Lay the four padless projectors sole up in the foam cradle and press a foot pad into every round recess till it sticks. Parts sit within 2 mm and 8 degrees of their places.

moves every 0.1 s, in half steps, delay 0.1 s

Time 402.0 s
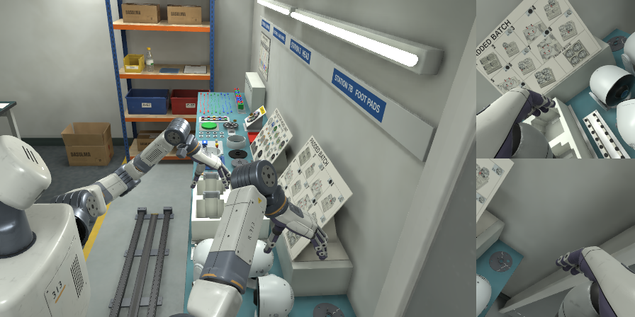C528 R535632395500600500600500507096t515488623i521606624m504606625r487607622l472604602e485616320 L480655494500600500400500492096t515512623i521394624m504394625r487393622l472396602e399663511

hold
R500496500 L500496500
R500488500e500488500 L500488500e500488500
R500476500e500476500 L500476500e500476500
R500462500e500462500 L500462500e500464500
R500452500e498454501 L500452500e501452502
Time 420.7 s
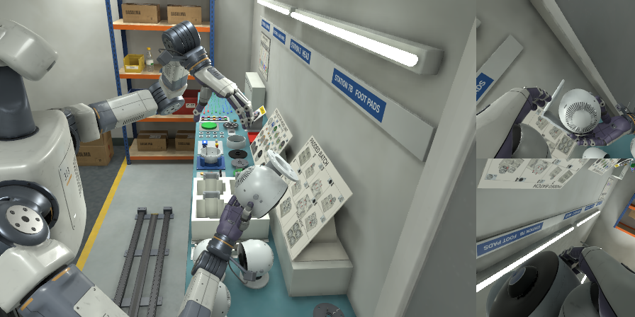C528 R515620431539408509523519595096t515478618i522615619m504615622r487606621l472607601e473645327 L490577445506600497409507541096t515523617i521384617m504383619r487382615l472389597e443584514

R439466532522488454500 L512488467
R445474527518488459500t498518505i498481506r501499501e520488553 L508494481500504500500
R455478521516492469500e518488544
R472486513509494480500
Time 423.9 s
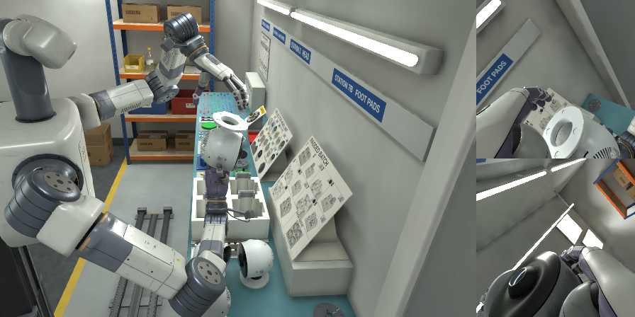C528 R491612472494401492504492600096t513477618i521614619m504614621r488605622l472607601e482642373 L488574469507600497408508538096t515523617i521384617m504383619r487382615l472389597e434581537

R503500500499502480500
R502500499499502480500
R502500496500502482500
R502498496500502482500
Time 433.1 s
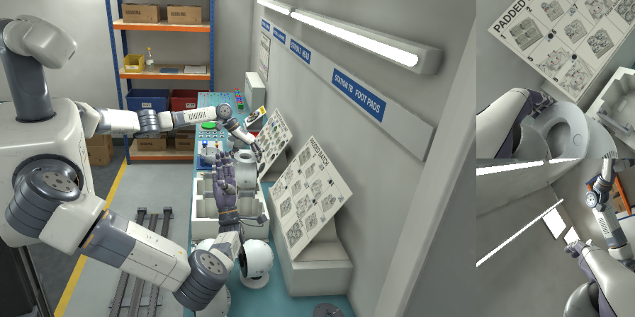C528 R491621472470405493505492600096t515463606i521630607m504630608r488631604l470624584e483640377 L513667569506600497405507530096t510512622i522394624m504398626r487401622l472387596e414622547

L499540498
L499550498
L500556500
L500562500
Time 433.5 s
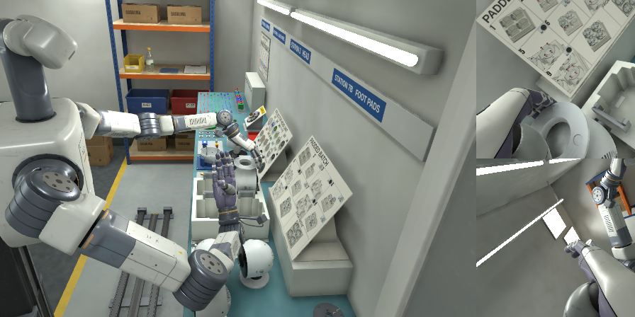C528 R491621472470405493505492600096t515463606i521630607m504630608r488631604l470624584e483640377 L513675569506600497405507530096t510512622i522394624m504398626r487401622l472387596e415625545

L500560500
L500550500
L499540498
L500530500
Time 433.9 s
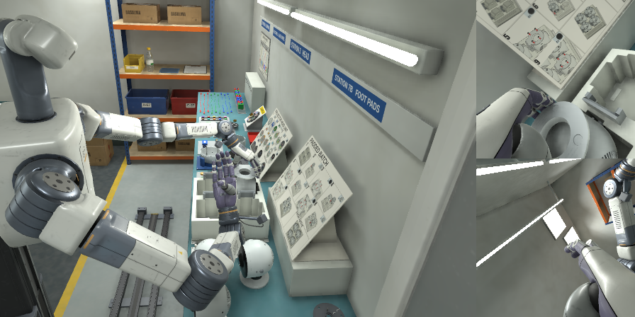C528 R491621472470405493505492600096t515463606i521630607m504630608r488631604l470624584e483640377 L513687569506600497405507530096t510512622i522394624m504398626r487401622l472387596e418628541

L499522498
L500512500
hold
hold
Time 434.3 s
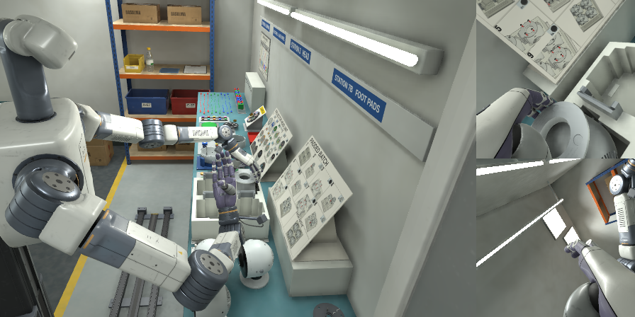C528 R491621472470405493505492600096t515463606i521630607m504630608r488631604l470624584e483640377 L513691569506600497405507530096t510512621i522394624m504398626r487401622l472387596e420628539

hold
hold
L501488502500500503500
L501478502500502503500
L504480502500502503500
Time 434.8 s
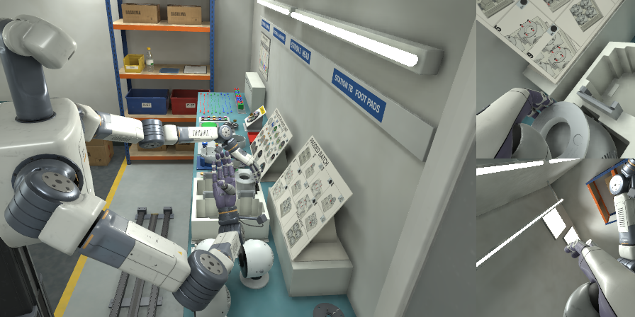C528 R491621472470405493505492600096t515463606i521630607m504630608r488631604l470624584e483640377 L513691569506600497405506530096t510512622i522394624m504398626r487401622l472387596e421628539

L503494500
hold
hold
L501498502500500500500
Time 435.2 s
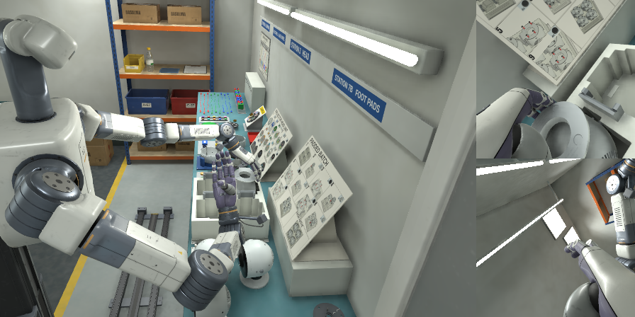C528 R491621472470405493505491600096t515463606i521630607m504630608r488631604l470624584e483640377 L514690569504600497405505531096t510512622i522394624m504398626r487402622l472387596e422627539

hold
L500498500
hold
hold
hold
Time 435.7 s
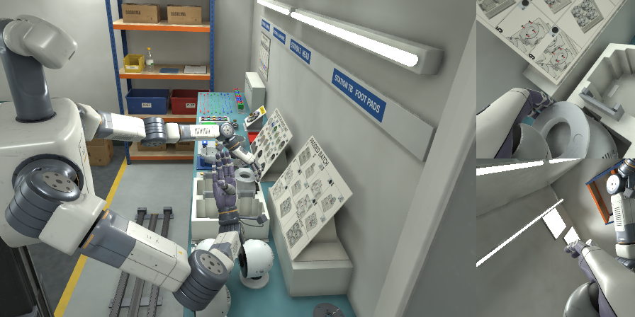C528 R491621472470405493505492600096t515463606i521630607m504630608r488631604l470624584e483640377 L514690569504600497405505531096t511512622i522394624m504398626r487402622l472387596e423626539

L497498500500502497500
L497500500502502496500
L497502500
L497506500
L499510498
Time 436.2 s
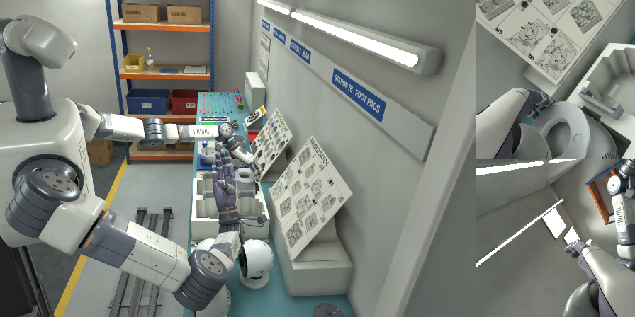C528 R491621472470405493505492600096t515463606i521630607m504630608r488631604l470624584e483640377 L513690569506600497405506532096t511512622i522394624m504398626r487402622l472387596e421628539

hold
hold
L500502500
hold
